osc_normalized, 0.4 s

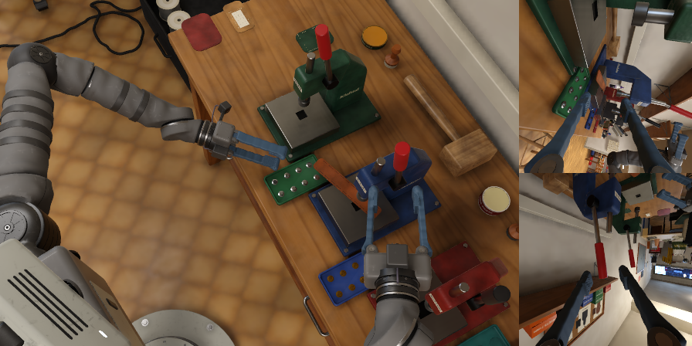R 598 -101 422, 68 70 -23, -74 64 -21, 55. L 576 188 97, 62 -76 -21, 13 -16 98, 60. Camera 217 -217 1290, 23 31 -92, 81 -59 1

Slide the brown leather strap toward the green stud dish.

done
